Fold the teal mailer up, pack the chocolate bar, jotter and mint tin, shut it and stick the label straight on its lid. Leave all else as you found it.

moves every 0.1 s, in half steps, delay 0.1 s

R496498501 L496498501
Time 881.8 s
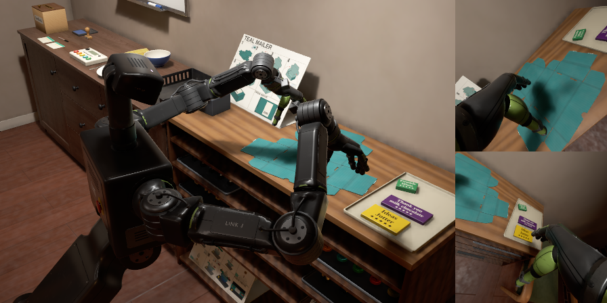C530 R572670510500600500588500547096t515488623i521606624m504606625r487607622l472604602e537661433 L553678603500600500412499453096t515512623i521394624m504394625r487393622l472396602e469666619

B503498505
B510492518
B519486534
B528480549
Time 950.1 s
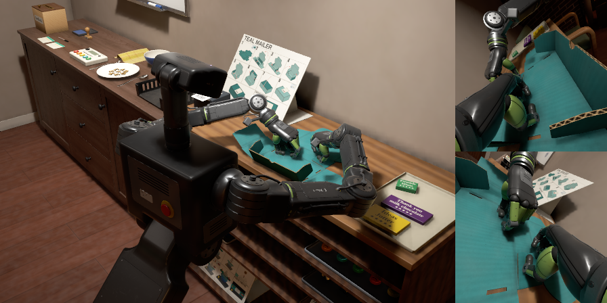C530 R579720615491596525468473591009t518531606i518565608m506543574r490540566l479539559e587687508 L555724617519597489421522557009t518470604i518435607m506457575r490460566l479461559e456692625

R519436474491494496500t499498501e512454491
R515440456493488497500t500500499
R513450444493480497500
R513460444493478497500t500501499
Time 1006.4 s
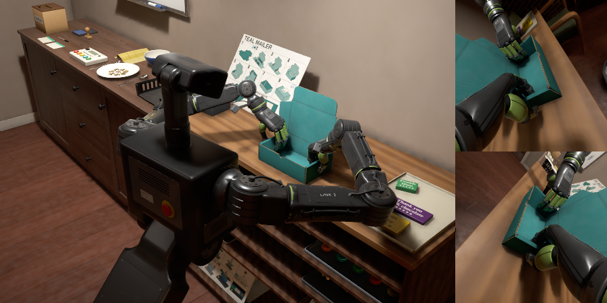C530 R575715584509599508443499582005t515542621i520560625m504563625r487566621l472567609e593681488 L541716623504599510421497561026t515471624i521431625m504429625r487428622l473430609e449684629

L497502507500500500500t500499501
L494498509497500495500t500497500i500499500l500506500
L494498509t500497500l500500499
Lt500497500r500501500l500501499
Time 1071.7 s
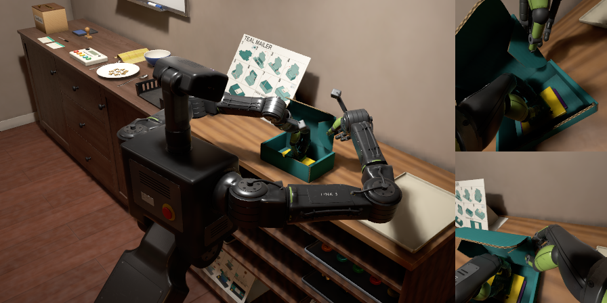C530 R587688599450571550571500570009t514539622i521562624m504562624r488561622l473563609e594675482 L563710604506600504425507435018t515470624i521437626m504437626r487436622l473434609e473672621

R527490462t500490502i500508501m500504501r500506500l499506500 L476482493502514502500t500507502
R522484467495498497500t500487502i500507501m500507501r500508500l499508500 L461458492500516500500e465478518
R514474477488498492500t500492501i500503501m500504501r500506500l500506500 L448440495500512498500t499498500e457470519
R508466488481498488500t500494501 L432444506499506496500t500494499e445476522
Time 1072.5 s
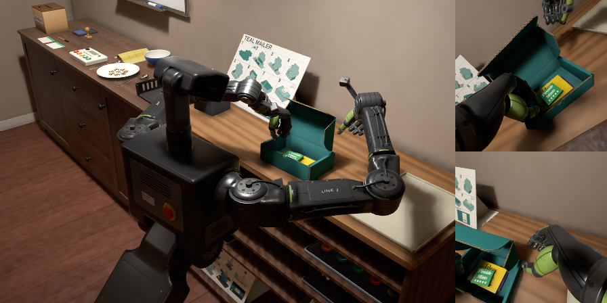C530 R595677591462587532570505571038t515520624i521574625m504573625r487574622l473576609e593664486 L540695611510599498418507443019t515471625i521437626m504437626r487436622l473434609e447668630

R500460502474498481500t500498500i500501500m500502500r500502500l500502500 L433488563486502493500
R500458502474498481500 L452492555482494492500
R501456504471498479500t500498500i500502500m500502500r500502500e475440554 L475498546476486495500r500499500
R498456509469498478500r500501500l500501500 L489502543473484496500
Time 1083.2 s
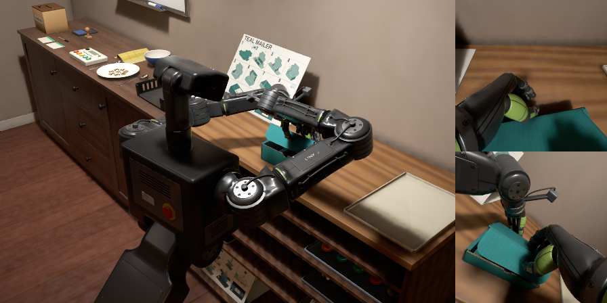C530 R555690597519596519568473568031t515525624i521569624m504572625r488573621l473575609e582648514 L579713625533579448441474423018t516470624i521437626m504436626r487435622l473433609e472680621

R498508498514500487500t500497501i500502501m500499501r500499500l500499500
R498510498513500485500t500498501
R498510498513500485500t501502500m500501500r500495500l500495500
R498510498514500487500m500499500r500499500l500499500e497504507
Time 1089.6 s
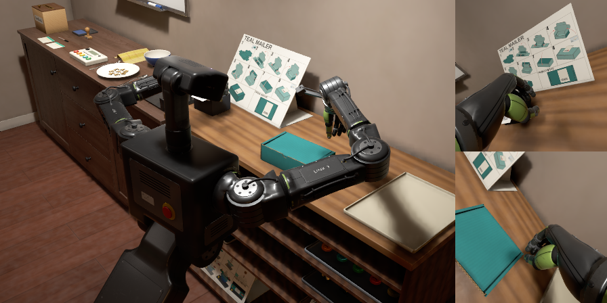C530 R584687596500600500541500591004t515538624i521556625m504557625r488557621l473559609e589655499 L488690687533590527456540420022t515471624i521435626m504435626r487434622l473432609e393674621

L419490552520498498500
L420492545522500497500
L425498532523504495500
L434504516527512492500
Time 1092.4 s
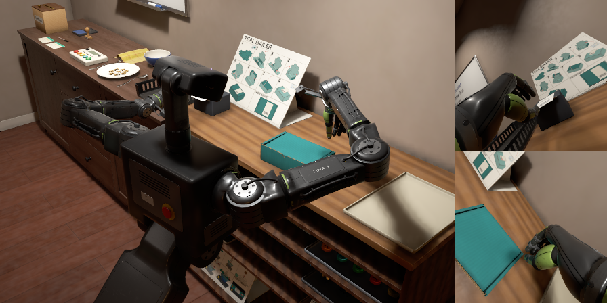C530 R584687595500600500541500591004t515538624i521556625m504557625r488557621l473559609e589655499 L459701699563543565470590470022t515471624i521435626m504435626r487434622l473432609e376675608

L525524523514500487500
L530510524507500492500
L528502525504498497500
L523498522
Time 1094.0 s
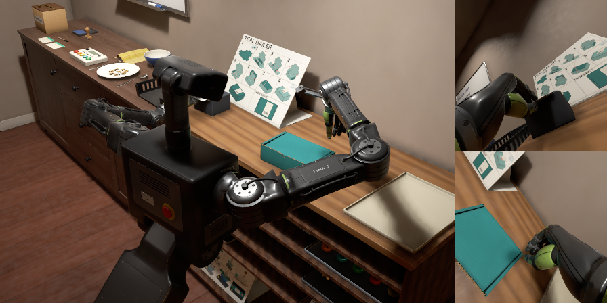C530 R584687595500600500541500591004t515538624i521556625m504557625r488557621l473559609e589655499 L467704707566534567476594476000t515462625i521447626m504447626r487448622l473446609e387680617

Lt500494498i500505499m500501499r500505500l500506500
Lt501489496i499508498m500503498r501502499
Lt501485494i499509496m500504497r501504499
hold
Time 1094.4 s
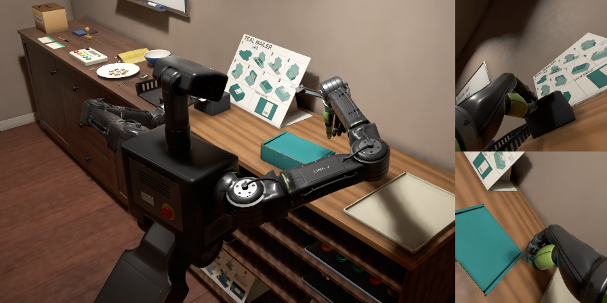C530 R584687596500600499541500591004t515538624i521556625m504557625r488557621l473559609e589655499 L467704707566534567476594476000t515461624i521448626m504448625r487449622l473451609e387680617

Lt501484494i499509496m501505498r501503499
L499494496t501485495r501504498
L499488494t501486495
L496480493
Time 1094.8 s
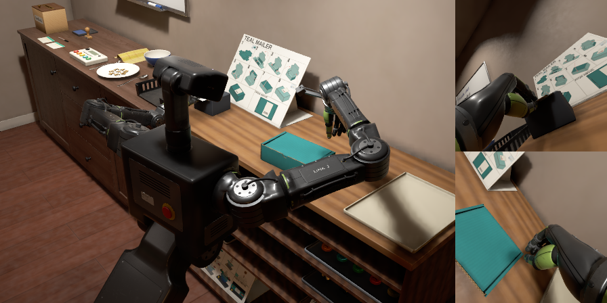C530 R584687596500600499541501591004t515538624i521556625m504557625r488557621l473559609e589655499 L467704707566534567476594476000t515460624i521449625m505448625r487450622l473451609e386680616

R498498500 L494474491i499509497
R488502513 L491468488
R481506524 L494464489
R488506519 L494460493
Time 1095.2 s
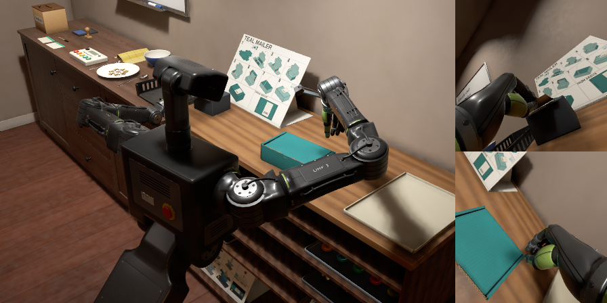C530 R581688600500600499541501591004t515538624i521556625m504557625r488557621l473559609e588655503 L465697705566534567476594476000t515460624i521449626m505449625r488453621l473451609e383678614

L494456493
R502498498 L496454489
L502456481
L529474453
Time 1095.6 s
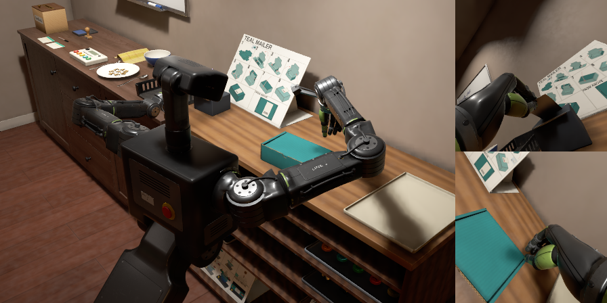C530 R581688600500600499541501591004t515538624i521556625m504557625r488557621l473559609e588655504 L465688702566534567476594476000t515460624i521449626m505449625r488453621l473451609e380676611

L556490425
L568496414500502500500
L570496414
L570496414
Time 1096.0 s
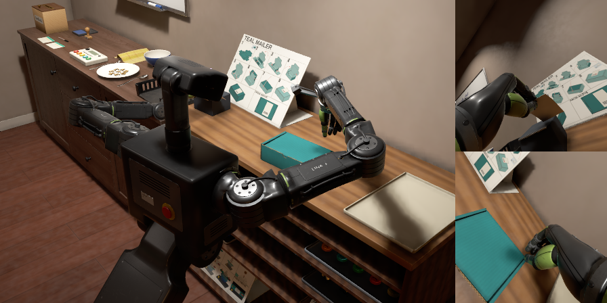C530 R581688600500600499541500591004t515538624i521556625m504557625r488557621l473559609e588655504 L478688687566534567476594475000t515460624i521449626m505449625r488453621l473451609e378675610

L570498414
L568498414
L566496415502502502500e528506527
L568496414e539506531
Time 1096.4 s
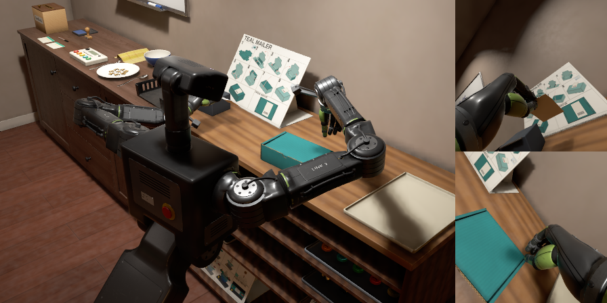C530 R581688600500600499541501591004t515538624i521556625m504557625r488557621l473559609e588655504 L494688668566534567476594476000t515460624i521449626m505449625r488453621l473451609e383677614

L568494414e548510535
L568498414e559512539
L568496414500502500500
L568498416
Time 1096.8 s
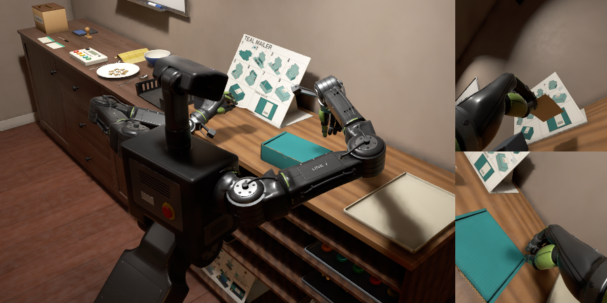C530 R581688600500600499541500591004t515538624i521556625m504557625r488557621l473559609e588655504 L511687647567534566476594476000t515460624i521449626m505449625r488453621l473451609e396679622

R499498496 L566498417
L566496415
L568496414e614522527
L568496416e619520520
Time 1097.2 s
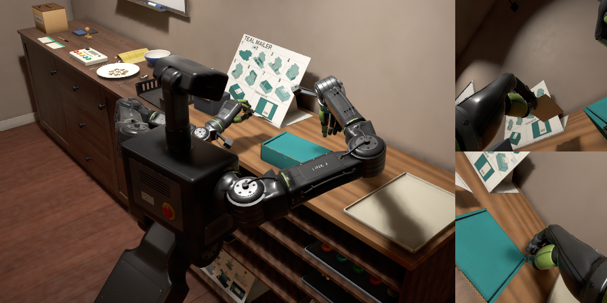C530 R581688600500600499541500591004t515538624i521556625m504557625r488557621l473559609e588655504 L526687629567534566476594476000t515460624i521449626m505449625r488453621l473451609e418685630

L568496416e622522509
L569498418500502500500e622522497
L572500422
L576502425t503487495
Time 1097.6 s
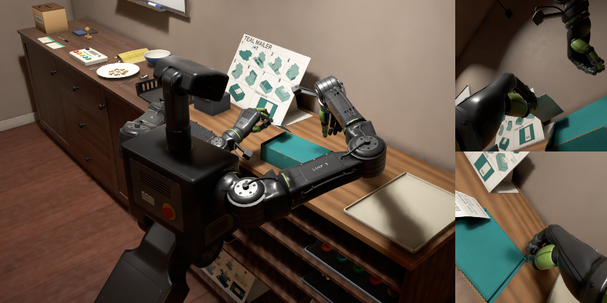C530 R581688600500600499541500591004t515538624i521556625m504557625r488557621l473559609e588655504 L542688611567534566476594476000t515460624i521449626m505449625r488453621l473451609e446690629

L581504428502500500500e610548459
L582504432e597566445
L574504442e581548446
L542500465
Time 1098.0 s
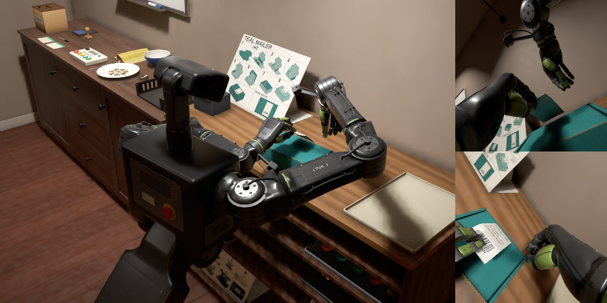C530 R581688600500600500541500591004t515538624i521556625m504557625r488557621l473559609e588655503 L558689598567534566475594476000t515459624i521449626m505449625r488453621l473451609e468701618

L510498490
L496500501
hold
hold
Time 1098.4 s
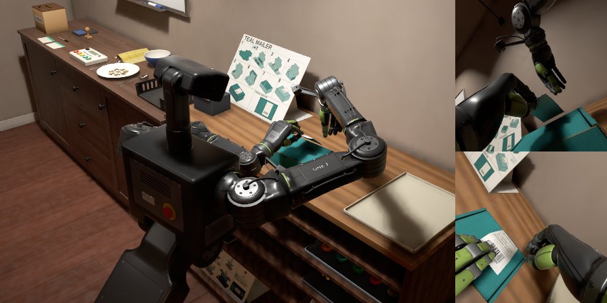C530 R581688600500600500541500591004t515538624i521556625m504557625r488557621l473559609e588655503 L559689597567534566476594476000t515459624i521449626m505449625r488453621l473451609e470701617

hold
R496498501
hold
R496496501
hold
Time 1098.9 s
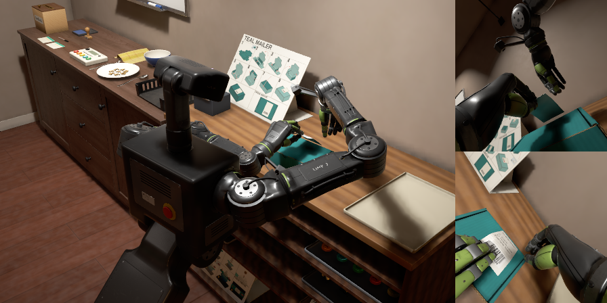C530 R581688600500600500541500591004t515538624i521556625m504557625r488557621l473559609e588655504 L560689597567534566476594476000t515459624i521449626m505449625r488453621l473451609e470701617

hold
R496498501 L498500500
R489506508 L498508502
R481514518 L497518505
R476518523 L495522503
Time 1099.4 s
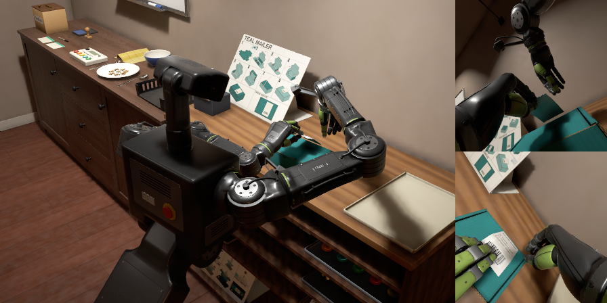C530 R579690602500600500541500591004t515538624i521556625m504557625r488557621l473559609e587655506 L560691598567534566476594476000t515459624i521449626m505449625r488453621l473451609e469702617

R476518523 L493522497
R476518521 L492520493
R479514519500498500500 L492518493
R486508511 L492514493
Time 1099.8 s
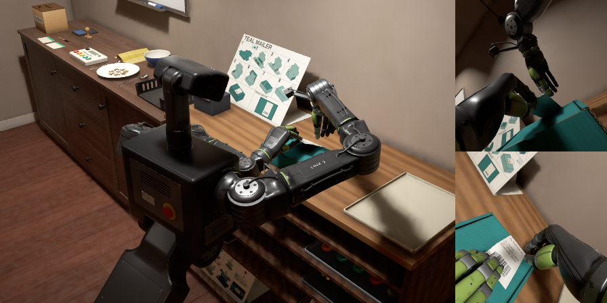C530 R575694607500600499540501591004t515538624i521556625m504557625r488557621l473559609e586657511 L558696597567534566476594476000t515459624i521449626m505449625r488453621l473451609e468705616

R495502503 L495510495
L497506496
hold
L498498498
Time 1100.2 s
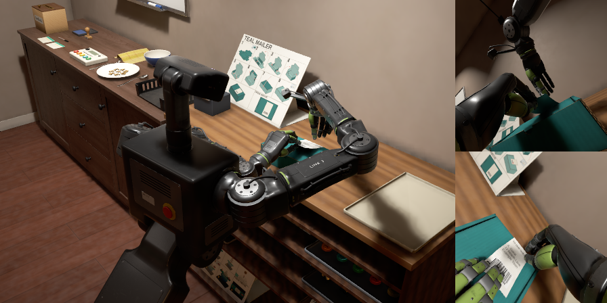C530 R574694607500600499540501592004t515538624i521556625m504557625r488557621l473559609e586657512 L558698596567534566476594477000t515459624i521449626m505449625r488453621l473451609e467706616

hold
hold
L493498495500498500500
L488498492500496500500
Le501512494
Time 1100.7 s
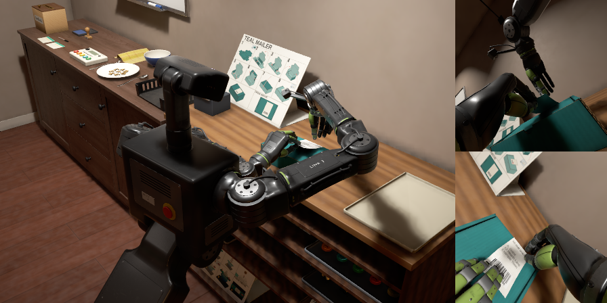C530 R574695607500600499540501592004t515538624i521556625m504557625r488557621l473559609e586657512 L557698596566534567476594476000t515459624i521449626m505449625r488453621l473451609e468707615

hold
hold
hold
R471522510500502500500 L500500502
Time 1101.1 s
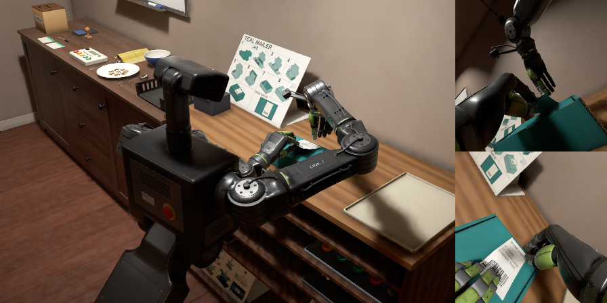C530 R574694607500600499540501592004t515538624i521556625m504557625r488557621l473559609e586657512 L557698595566534567476594476000t515459624i521449626m505449625r488453621l473451609e467708615

R451548518 L503502504
R464552514
R487540505e499514506
R498520498t500499500
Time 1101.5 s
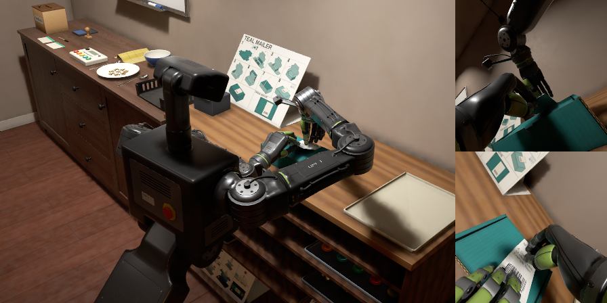C530 R568703610500600500541501591002t515539624i521556625m504556625r488557621l473559609e584660515 L557699596566534567476594476000t516459624i521449626m505448625r488453621l473451609e467708615

hold
R497516496t500498501
Rt500497501i500502501
L500496500
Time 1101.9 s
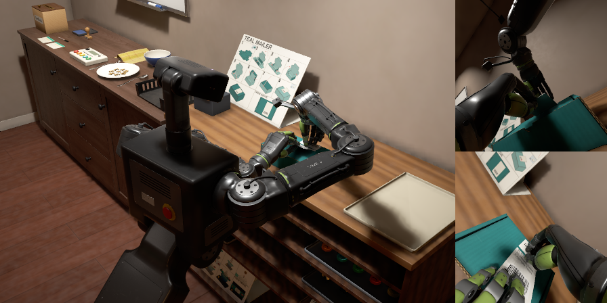C530 R568703611500600500541500591002t515539624i521555625m504556625r488557621l473559609e584660515 L557699596566534567476594476000t516460624i521449626m505448625r488453621l473451609e467708615

Rm500501501 L500494502
Ri501503501 L502492502t501491497i500507497m500503498
Rt501496501 L500494502t500497499i500502499m500501499
Rm499501501 Lt500501500i500499500m500499500r500499500l500499500
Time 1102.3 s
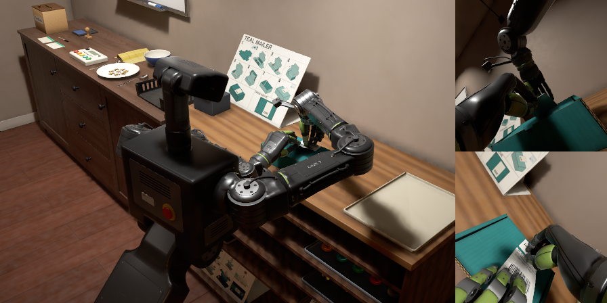C530 R568703611500600501541500591002t515539624i521555625m504556625r488557621l473559609e584660515 L558698596566534567476594476000t515460624i521448626m504448625r488453621l473451609e468708615

Ri501504502 Lt500503500i500497500m500497500r500496500l500496500
Rm499501502 Lt500505500i500495500m500495500r500494500l499495500
Rt501495502m500502502 Lt500509500i500489500m500492500r500492500l500488500
Ri500505502 Lt500509500i500493500r500492500l500489500
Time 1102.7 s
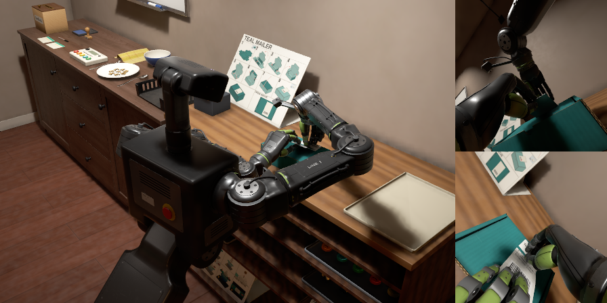C530 R568703611500600501541499591002t515538624i521554625m504555625r488557621l473559609e584660515 L558698596566534567476594476004t515463624i521445626m504444625r488449621l473447609e467708615

Ri500506502 Lt500508500r499492501
hold
Rt501494501i500507501m500503501 L495498495
L488498490t500501501
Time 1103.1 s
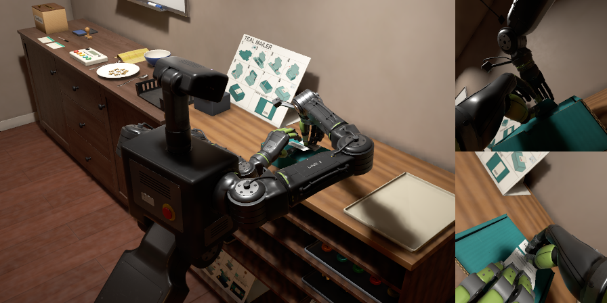C530 R568703611500600501541499591001t515539624i521554625m504555625r488557621l473559609e584660515 L558698596566534567476594476018t515472624i521439626m504439625r487440621l473437609e468708615

Rt501493501i500507502m500504502 L485498487t499500501r500499500
Ri500507502 L484496483t499496500e496516493
L481494479t499495499e496522489
L479496480t500495499i500499499m500499500r500499500l500498500e496522489
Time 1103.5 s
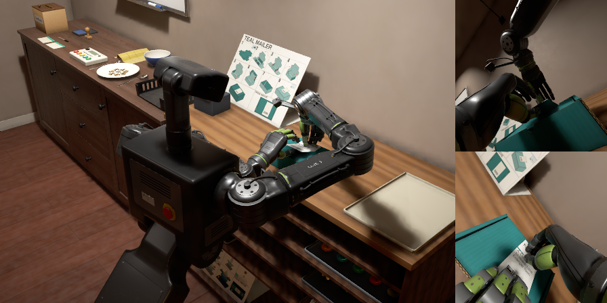C530 R567703611500600501541500591004t515537624i521555625m504555625r488557621l473559609e584660515 L555698593566534567476594476018t515473625i521439626m504439625r487439621l473437609e467711614

Ri501507502m500504502 L469500470i500499500e495528485
L459506460498500500500t500499500i500498500m500498500r500498500l500498500e488548472
R499516496498502500500 L464524467493500508500e478564464
L474544485486500513500t500501500i500498500m500498500r500498500l500498500e473554469
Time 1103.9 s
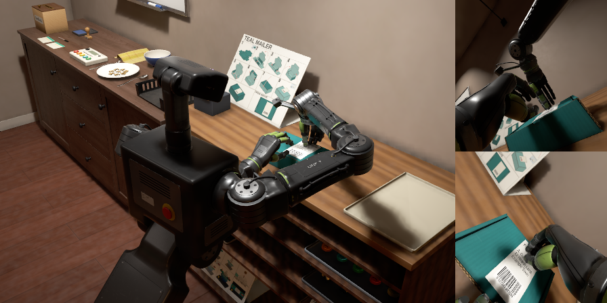C530 R567703610500600501542499591005t515536624i521556625m504556625r488557621l473559609e584660515 L547700585565538566473593473017t515469624i521437625m504437625r487437621l473435609e464721608

Rt500496501m500504502 L485556497483500518500t500501500e476536481
L495558505483500518500e480522490
Rm500504502 L509546514488500511500e485510497
L519528521493500506500e491500504
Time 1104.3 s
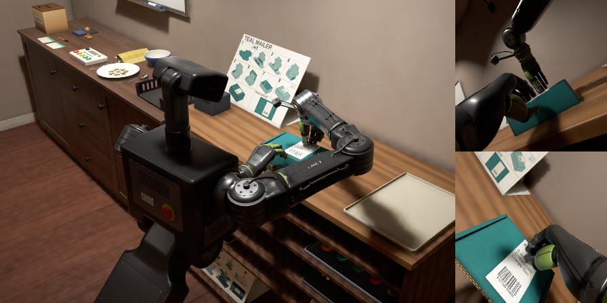C530 R567703610500600501542499591005t516536624i521556625m504556625r488557621l473559609e584660515 L545712586560551561464586464019t515470624i521436625m504436625r487436621l473433609e459726606

Rt500497501 L513514516
L504504507500500500500
Rt499498501
hold
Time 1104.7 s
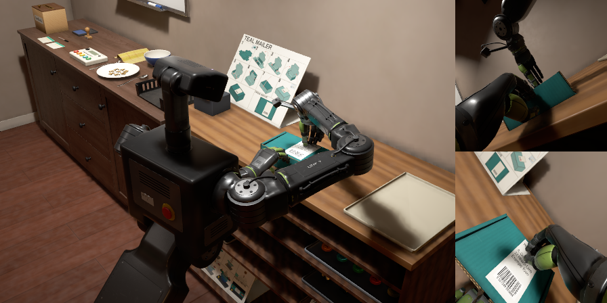C530 R567703610500600501542499591006t516536625i521557626m504557625r488557621l473559609e584660515 L547714588560553560463585463018t515470624i521437625m504436625r487436621l473433609e459726606

R498514500i500506502 Lm499499501
R494498509
R492486520 Li500498501
R493498518t500501500i500503501m499501501
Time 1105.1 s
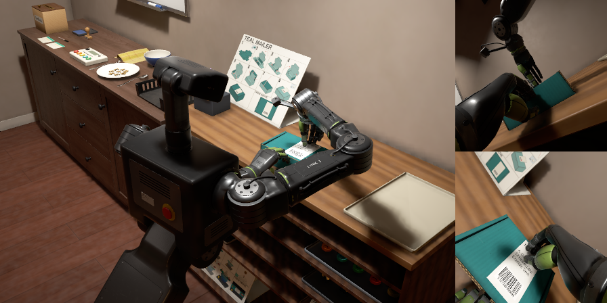C530 R567702612499600500542501591012t515535625i521562627m504560627r488557621l473559609e583660518 L548715588559553560462585463019t515470624i521436625m504436625r487436621l473433609e459726606

R495516505t500502499i500496499m500498499 Li500499500m500499500
R487516486t500503499i500494498m500497498 L497496496
R474516473i500495498
R468516466i500494498
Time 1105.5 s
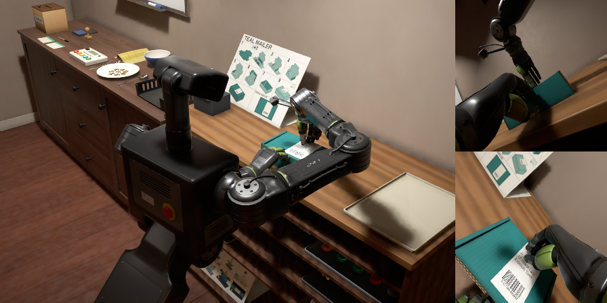C530 R564703611500600501542499591006t515537625i521559626m504557625r488557621l473559609e584660517 L548714588559553560462585463020t515470624i521435625m504435625r487436621l473433609e459726606

R468514466 Li500501500
R466512466i500496499 Lm500501500
R466512466t500499500e504492489
R467510468
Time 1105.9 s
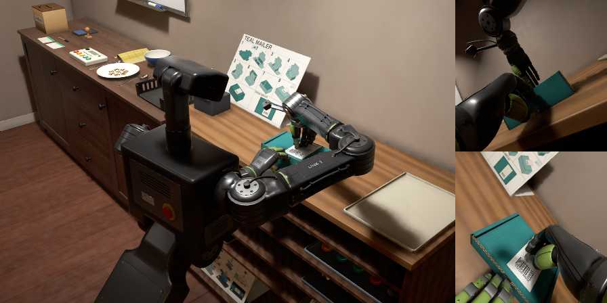C530 R558704605500600501542499591003t515538624i521555625m504556625r488557621l473559609e585659514 L548714588559553560462585462019t515470624i521436625m504436625r487436621l473433609e459726606

R466510466m500500501
R466510466
R473506469t501497501i500501500
R499488478t501496501
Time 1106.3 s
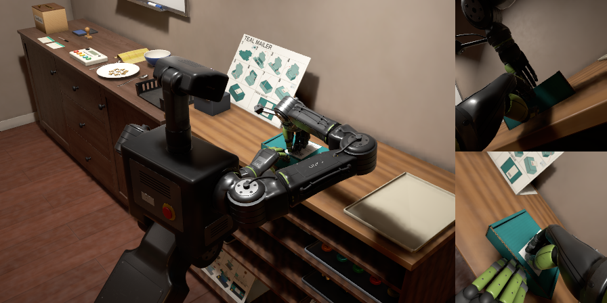C530 R552704598500600500542500591003t515538624i521554625m504556625r488557621l473559609e586658512 L548714588559553560462585462019t515470624i521436625m504436625r487436621l473433609e459726606

R529472490t500498501i500502501
R554472513t499500500
R570484532t500501500
R574496542
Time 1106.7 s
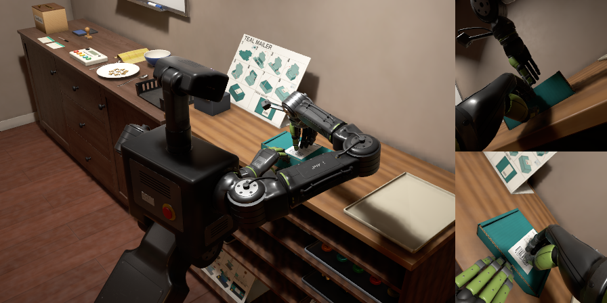C530 R563700601499600499542501591005t515537625i521556626m504556626r488557621l473559609e587658510 L548714588559553560462585463019t515470624i521436625m504436625r487436621l473433609e459726606

R568506543e495508515
R542520526
R511528506
R487520488
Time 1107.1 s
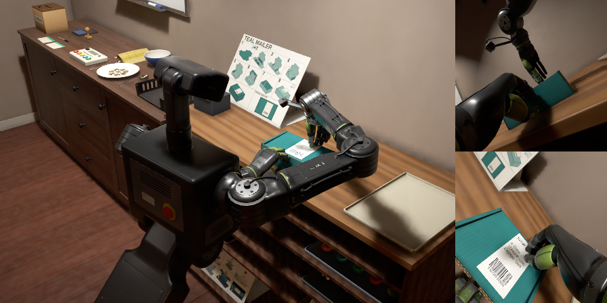C530 R572703607500600500542500591004t515537625i521556625m504556625r488557621l473559609e586661511 L548714588559553560462585462019t515470624i521436625m504436625r487436621l473433609e459726606

R474512475m500501500
R469514468
R466514466
R464512467
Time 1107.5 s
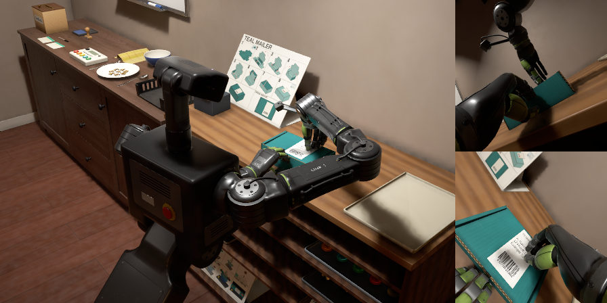C530 R566703601500600501542499591005t515537625i521557626m504557625r488557621l473559609e588661508 L548714588559553560462585462019t515470624i521436625m504436625r487436621l473433609e459726606

R464512467
R464512467
R466512466e502496491
R466512466i500498499e502490489
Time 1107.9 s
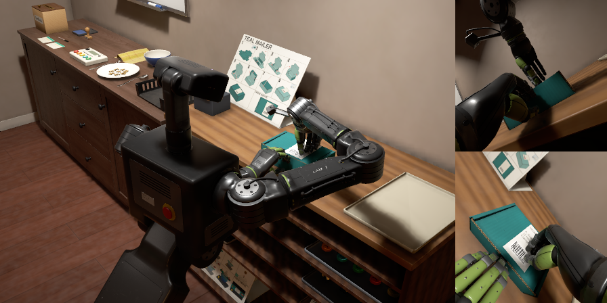C530 R561704596500600501542499591005t515537625i521557626m504557625r488557621l473559609e589660505 L548714588559553560462585462019t515470624i521436625m504436625r487436621l473433609e459726606

R469510468e502496491
R477510478
hold
hold
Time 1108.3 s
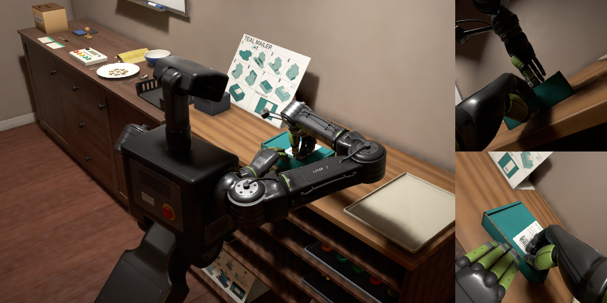C530 R557704592500600501542499591004t515537625i521556625m504556625r488557621l473559609e589659504 L548714588559553560462585462019t515470624i521436625m504436625r487436621l473433609e459726606

hold
R499476494t500499500i500501501 L491470494m500499500r500499500
R506448491498502500500t500493500i501507501m500507501r500506500l500506500 L478444492500498500500t500502500i500498500m500498500r500498500l500498500e509500494
R531438483500504500500i500507500m500506500 L466442515496496503500e490514490
R555448472500504500500t500495500 L458454545495492503500t500504500i500496500m500496500r500496500l500497500e470514502
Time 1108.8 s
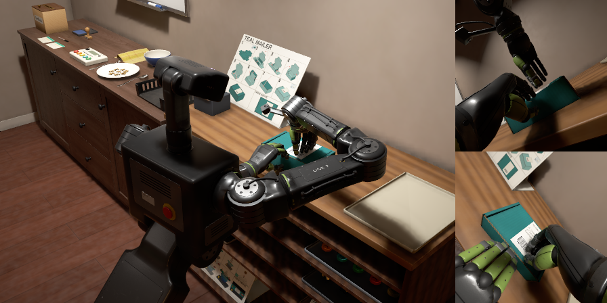C530 R559697591500600500543500590011t515534625i521559626m504560626r488560621l473562609e589655501 L545707588559554561462584461021t515471624i521435625m504435625r487434621l473432609e459727605

R571458467500506500500t500493500i500507500m500507500r500507500l500507500 L454464563493490506500e460512506
R575460466500506500500t500495500i500505500m500505500r500505500l500505500 L454470571493488506500t500504500i500496500m500496500r500496500l500496500e458502513
R575462466498506500500t500490500i500510500m500511500r500510500l500510500 L454472571493488506500e460500513
R569466467500506498500t500492500i500508500m500508500r500508500l500508500 L452472571493488506500t500504500i500496500m500497500r500497500l499496500e463502510
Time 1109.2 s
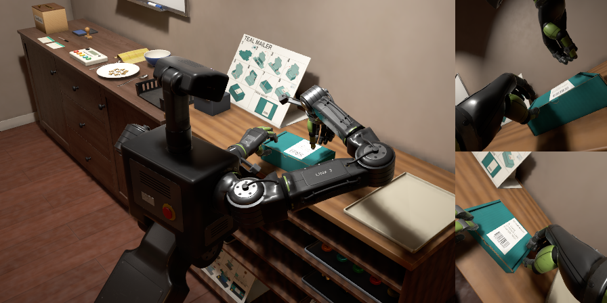C530 R575688584499600500547501588026t515527625i521567625m504567625r488567621l473570609e591654490 L535700603551560561462580454030t514475624i521431625m504430625r487430622l473428609e450728607

R543478479 L452472571493488506500e468504505
R513492493500502500500 L454472571493488506500t501504500i500496500m500496500r500496500l500496500e473502506
R498496500 L454472573491488506500e478500503
L455474569493488506500e484500501
